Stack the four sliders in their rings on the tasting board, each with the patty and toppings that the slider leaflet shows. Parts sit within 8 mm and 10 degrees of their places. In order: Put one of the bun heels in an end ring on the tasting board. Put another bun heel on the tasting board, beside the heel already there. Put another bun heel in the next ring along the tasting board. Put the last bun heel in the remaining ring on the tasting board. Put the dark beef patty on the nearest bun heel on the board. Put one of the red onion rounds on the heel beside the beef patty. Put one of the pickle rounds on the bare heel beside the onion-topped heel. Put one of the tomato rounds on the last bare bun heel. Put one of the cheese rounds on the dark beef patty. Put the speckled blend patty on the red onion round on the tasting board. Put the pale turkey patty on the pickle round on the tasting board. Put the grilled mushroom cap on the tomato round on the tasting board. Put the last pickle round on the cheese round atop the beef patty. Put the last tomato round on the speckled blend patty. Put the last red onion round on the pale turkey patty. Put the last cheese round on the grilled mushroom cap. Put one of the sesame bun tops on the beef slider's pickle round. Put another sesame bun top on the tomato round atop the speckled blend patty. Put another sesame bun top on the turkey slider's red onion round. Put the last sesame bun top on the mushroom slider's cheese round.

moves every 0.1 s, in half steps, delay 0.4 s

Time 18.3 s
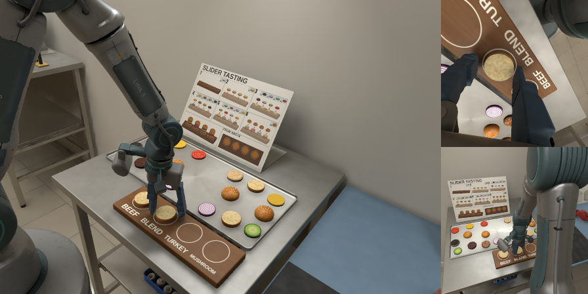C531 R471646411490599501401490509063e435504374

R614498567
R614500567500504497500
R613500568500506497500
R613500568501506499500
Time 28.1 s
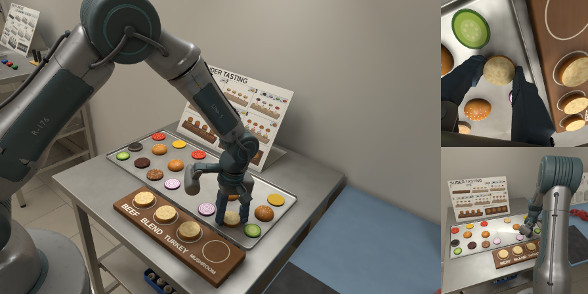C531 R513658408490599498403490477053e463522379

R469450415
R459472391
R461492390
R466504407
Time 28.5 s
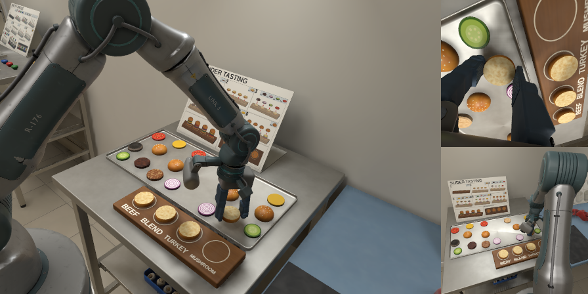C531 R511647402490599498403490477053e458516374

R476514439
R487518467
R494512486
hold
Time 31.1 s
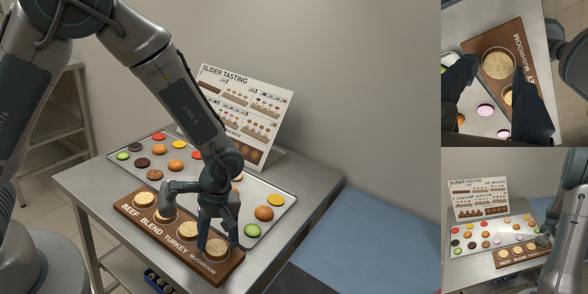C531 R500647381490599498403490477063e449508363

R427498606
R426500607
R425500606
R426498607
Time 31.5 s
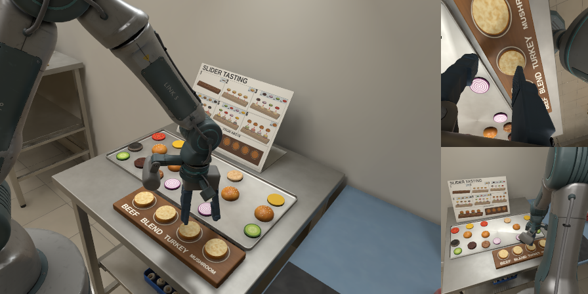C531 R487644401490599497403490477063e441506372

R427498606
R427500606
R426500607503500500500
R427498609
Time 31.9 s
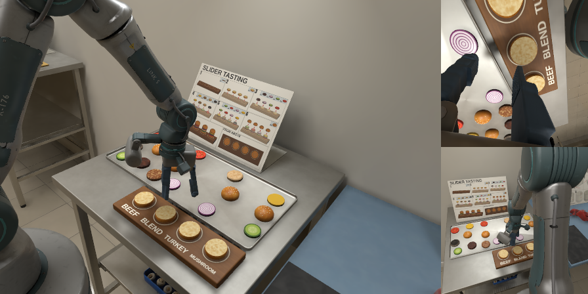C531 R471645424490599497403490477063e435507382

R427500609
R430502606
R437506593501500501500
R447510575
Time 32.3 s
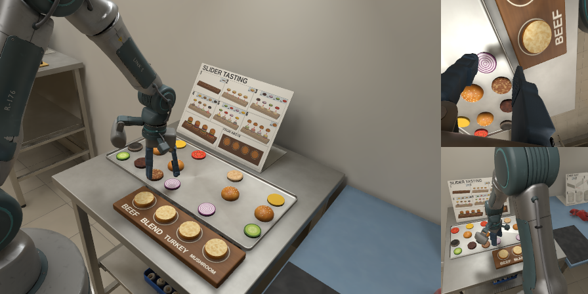C531 R456645446491600497403490477063e428511393

R464514549
R480514528
R493508510
R499502501
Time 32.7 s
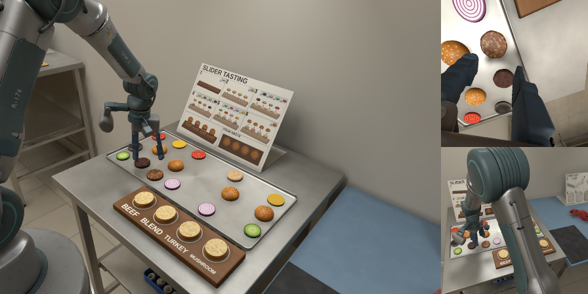C531 R441646467491600497403490477063e423516405

hold
hold
R496510499
R492522500
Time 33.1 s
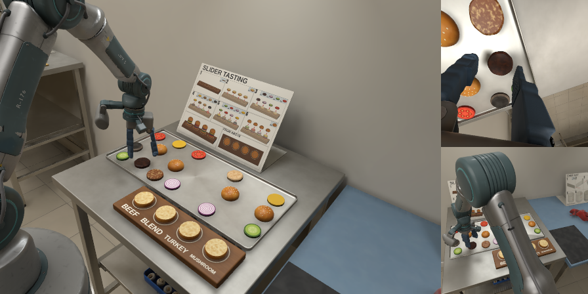C531 R438648472490599497403490477063e422518408

R492534500
R496536499
R499528499
R499516499500500500484
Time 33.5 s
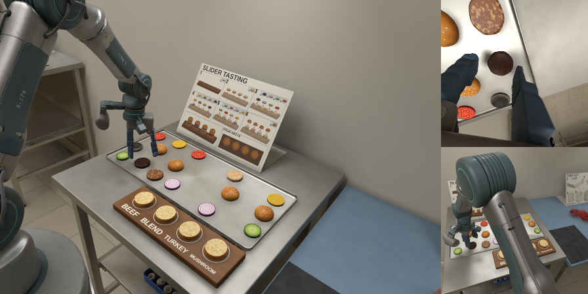C531 R437651472490599497403490477063e422520409

R501506499
hold
R501498499
hold
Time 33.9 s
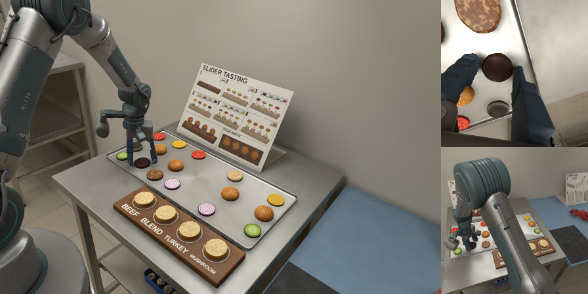C531 R437657473490599497403490477063e423523412

hold
R499498499
R499498499501500501494
hold
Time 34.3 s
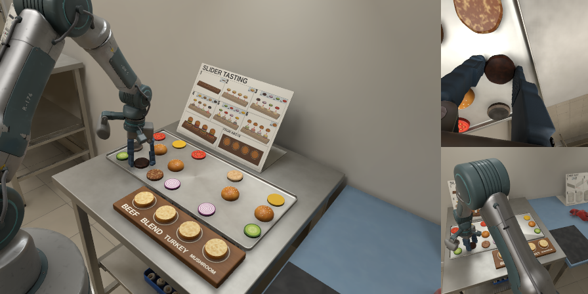C531 R437658473490599497403490477052e424523412

R499498499500500500500
hold
hold
R499484499
R499468496
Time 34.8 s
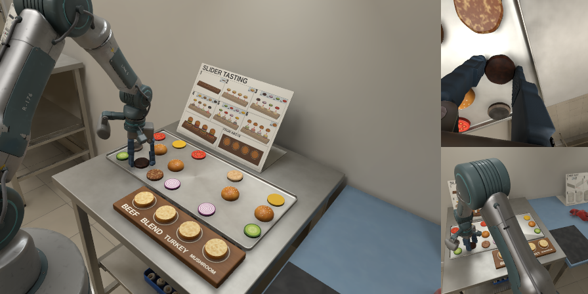C531 R437658473490599498403489477052e424523412

R503448480
R509440460
R516448428
R523464398
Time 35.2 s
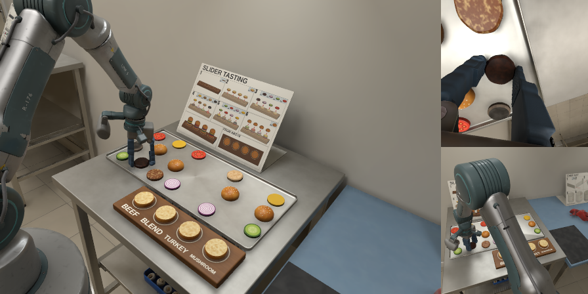C531 R437656473490599498403490477051e423522411

R526478384
R527484380
R527488380
R526492381
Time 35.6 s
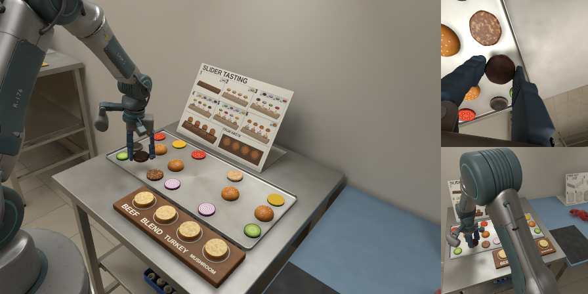C531 R441645459490599498403490477051e423512398

R523496395
R519500414
R512506443
R506510469
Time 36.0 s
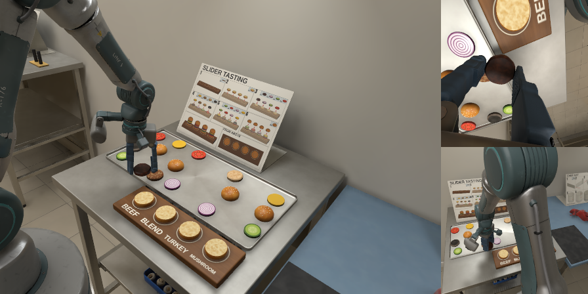C531 R447643437490599499403489477051e424504383

R503506486
R500500494
hold
hold
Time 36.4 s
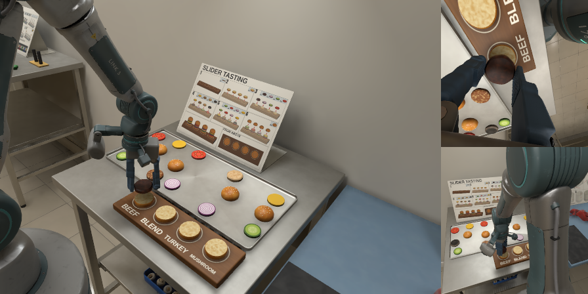C531 R450644422490599498403490477051e425502377

R497506500
R497514500
R496518499
R496518499
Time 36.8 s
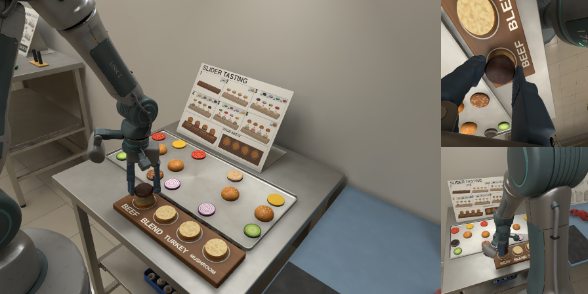C531 R451644421490599497403490477051e425502377

R496514499
R497508497501500501510
R497502497
R494500497
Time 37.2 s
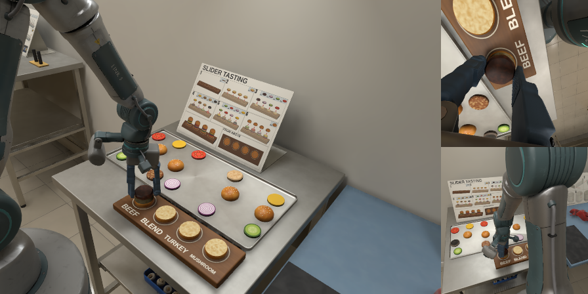C531 R451648421490599497403490477051e427504380

hold
hold
hold
hold
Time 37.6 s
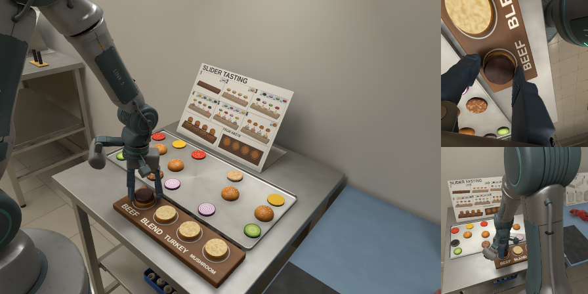C531 R450650421489599498403489477062e428504381

hold
R499480499
R501464501501498499500
R511454520501484499500
R527458544499470499500
R545476577497458500500
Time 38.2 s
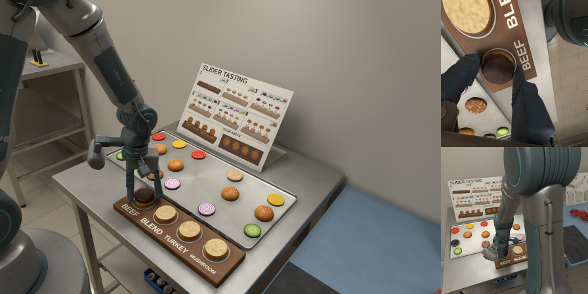C531 R450649421489599498403489477061e427504380

R556498596500450500500
R555520592500452500500
R544528572500460500500
R527530541503472500500
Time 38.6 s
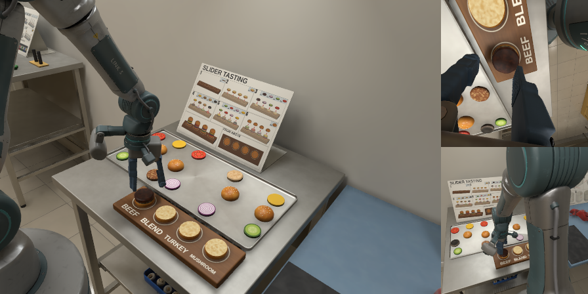C531 R454641427491600496408490463061e427504382

R511526517503484500500
R501514501501494499500
hold
R499498499501500499500
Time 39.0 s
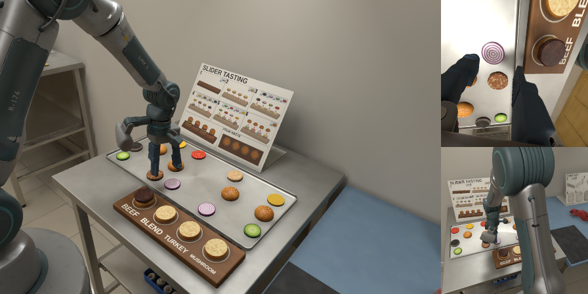C531 R465646446492599493426489434062e434513395

hold
R499500499
R497510497
R497522497
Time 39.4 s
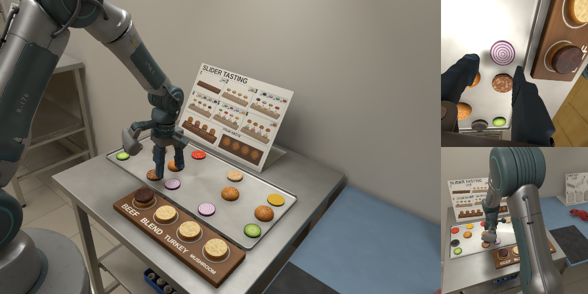C531 R465648447492599493427489432061e435514396

R496532499
R496536499
R494528497
R497516497500500500478
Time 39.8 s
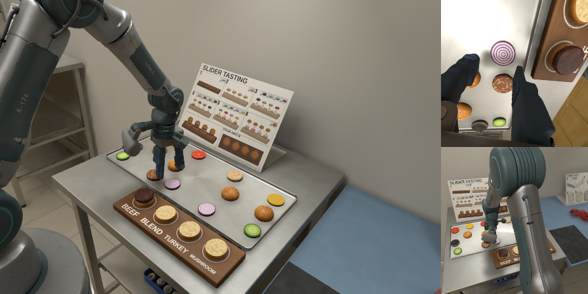C531 R465651447492599493427490432061e436516397

R500504500
R501500501
R501498501
hold
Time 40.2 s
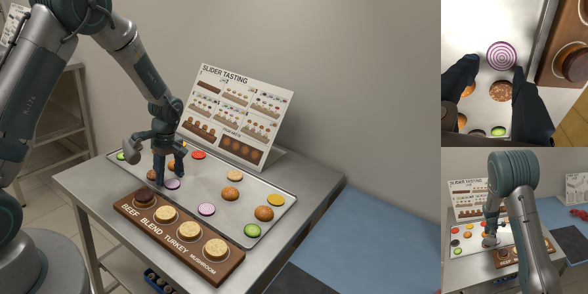C531 R465657447492599493427489432061e437519401

hold
hold
R497498497500500500500
hold
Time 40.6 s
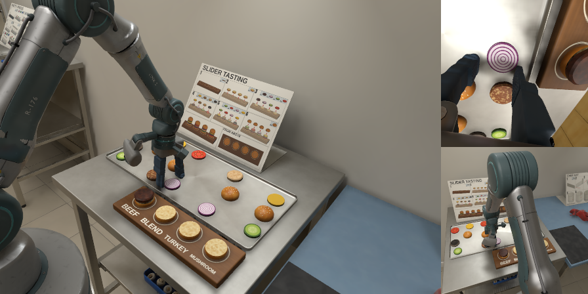C531 R465658447492599493427489432061e438519401

hold
R499482499500500500493
R499464496500500500504
R499440484
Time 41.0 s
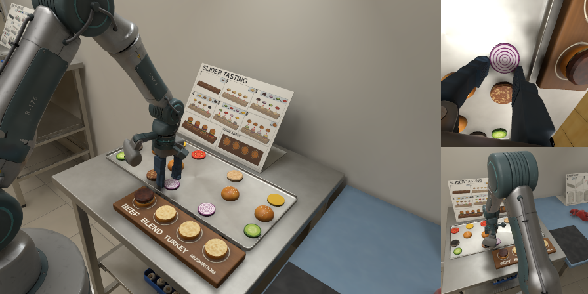C531 R465658447492599493427490432045e438519401

R497428466
R497434432
R499452400
R501474381
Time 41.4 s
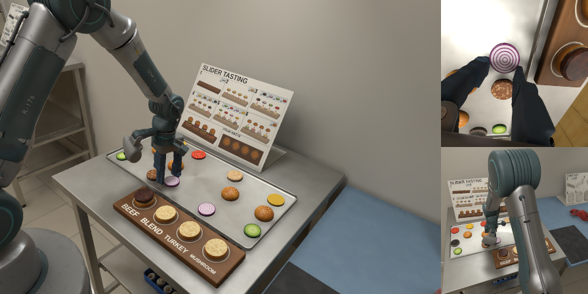C531 R465649445492599493427490432045e436515397

R499490380
R498502393
R498510412
R497516443
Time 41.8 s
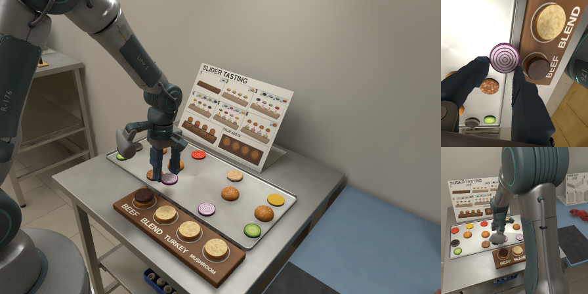C531 R466641427492600494427490432045e431506381

R499518470
hold
R499502496
hold
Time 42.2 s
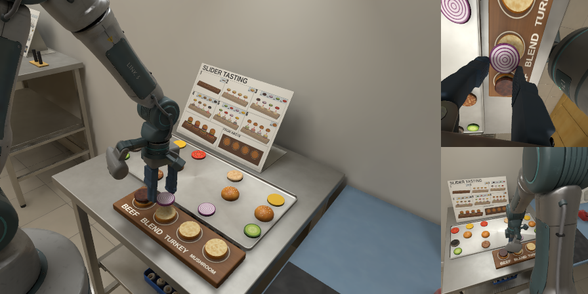C531 R466643409492599494427490432045e430502373

hold
R499506499
R499514499
R499518499
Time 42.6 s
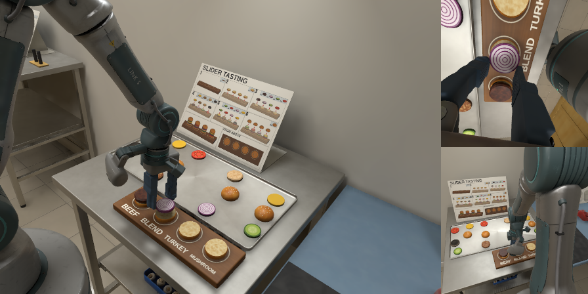C531 R466644408492599493427490432045e431503374

R499518499
R497512497
R497508497500500500512
R497502497
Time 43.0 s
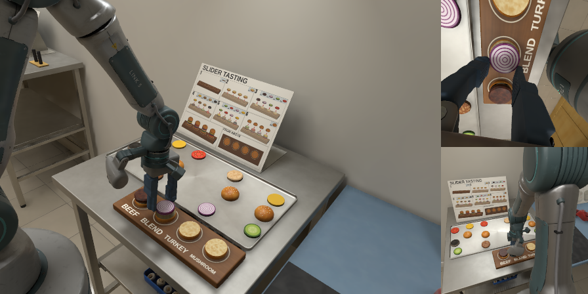C531 R467647408492599493427489432045e433504375

R496500496
hold
hold
hold
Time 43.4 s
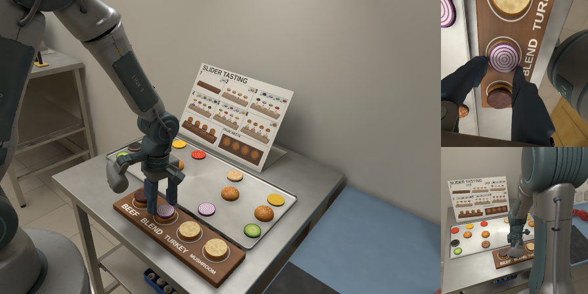C531 R466650408492599493427489432057e435505377

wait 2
R499482499
R506466497501496499500
R535460490501490499500
R569464482500484500500
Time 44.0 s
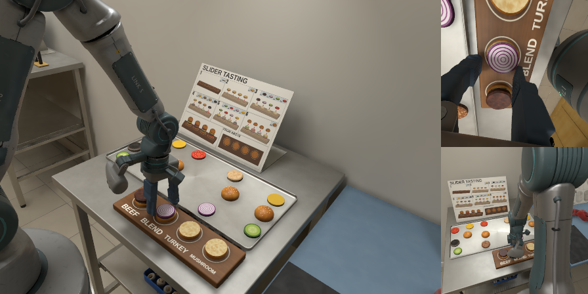C531 R466650407492599493427489432057e434505377

R601480479499480501500
R617496476499478501500
R623504474500476500500
R625506472501476499500
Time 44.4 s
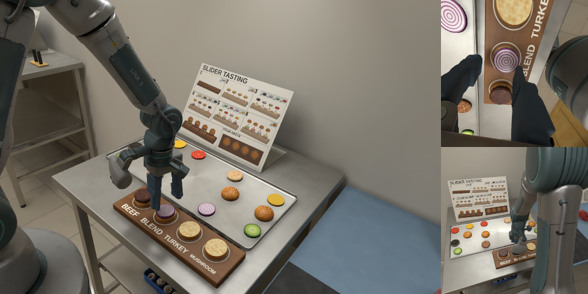C531 R474643406493600493432490427057e434503372

R623506474500476497500
R622508475500478497500
R606512479499480499500
R586516482499482499500
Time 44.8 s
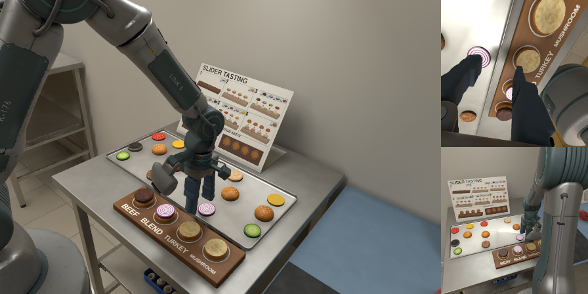C531 R503643401493599492447490416057e448509372

R557518489499488496500
R530516493500492497500
R510508496500496497500
hold
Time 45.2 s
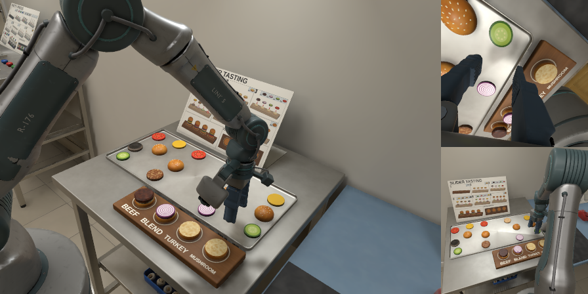C531 R524646397494599491460489409057e461518373

hold
R499510499
R499522499
R500532497
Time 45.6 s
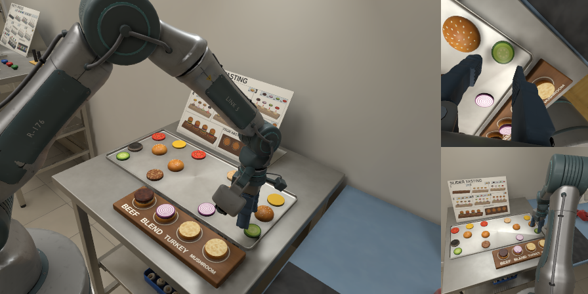C531 R527648397495599490462489408057e464521373

R500534497
R499528499
R499518499501500499478
R499506501
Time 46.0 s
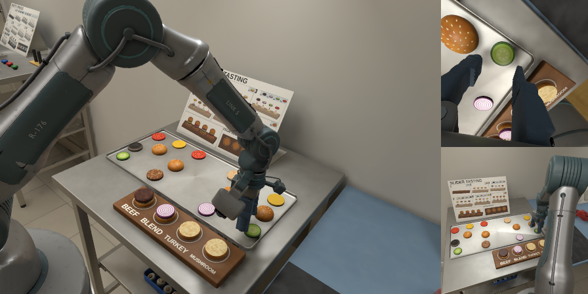C531 R527653397496599490462489408057e466523374

R500500503
hold
hold
hold
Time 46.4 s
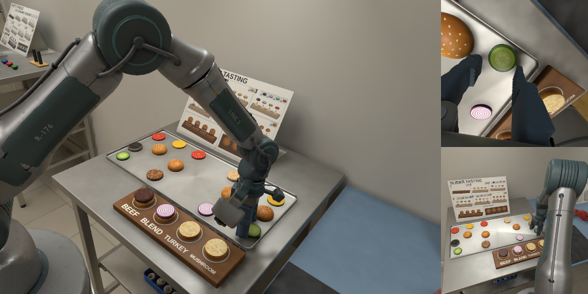C531 R527658397496600491462490408043e468525375

R499496499500500500493
R499496499500500500504
hold
hold
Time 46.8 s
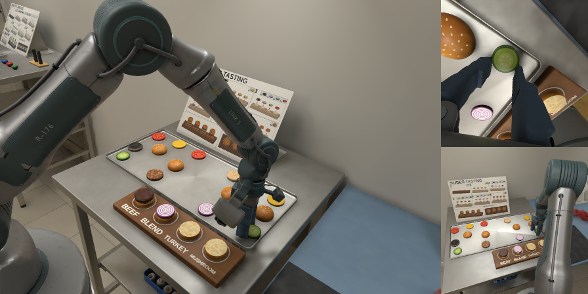C531 R528658397496599491462490408041e469525375

R497482497
R494466497
R479446496
R456438493
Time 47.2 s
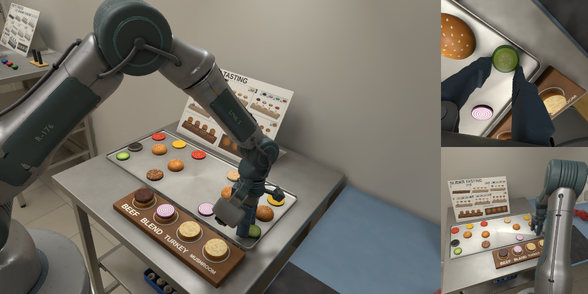C531 R528657397496599491462490408042e469525375

R421448488
R390464485
R376478482
R376486482
